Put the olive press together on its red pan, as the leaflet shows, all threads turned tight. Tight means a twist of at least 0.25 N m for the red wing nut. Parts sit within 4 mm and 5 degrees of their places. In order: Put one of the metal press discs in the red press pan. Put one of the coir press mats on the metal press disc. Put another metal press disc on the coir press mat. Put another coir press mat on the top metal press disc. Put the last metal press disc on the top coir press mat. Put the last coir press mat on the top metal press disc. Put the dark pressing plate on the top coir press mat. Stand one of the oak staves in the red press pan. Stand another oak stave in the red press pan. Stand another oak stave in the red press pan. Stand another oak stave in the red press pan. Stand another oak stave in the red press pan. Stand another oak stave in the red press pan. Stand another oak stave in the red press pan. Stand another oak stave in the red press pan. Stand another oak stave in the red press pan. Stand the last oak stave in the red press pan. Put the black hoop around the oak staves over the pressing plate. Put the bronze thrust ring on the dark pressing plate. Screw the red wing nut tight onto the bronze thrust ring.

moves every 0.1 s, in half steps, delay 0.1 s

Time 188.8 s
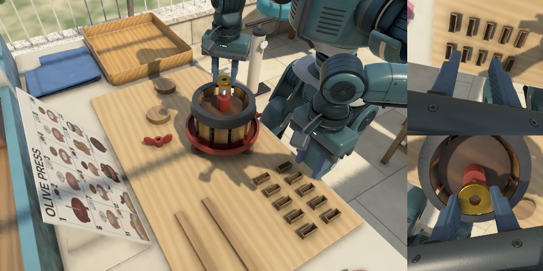C545 R512616414500600500405500532036e488550484 L552618345500600500451500587036e626560330

hold
R500502500
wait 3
R500500500
R500504500
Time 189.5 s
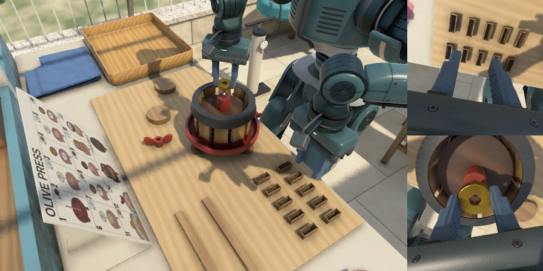C545 R512617414500600500405500532036e488551484 L552618345500600500451500587036e626560330

R497508500
R497510500
R500510500
R500510500
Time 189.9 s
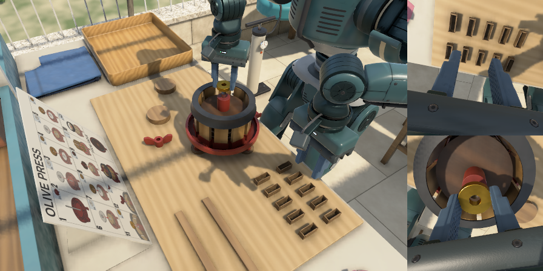C545 R512619414500600500405500532036e488552484 L552618345500600500451500587036e626560330

R500510500
R500512500
R500512500
R500510500
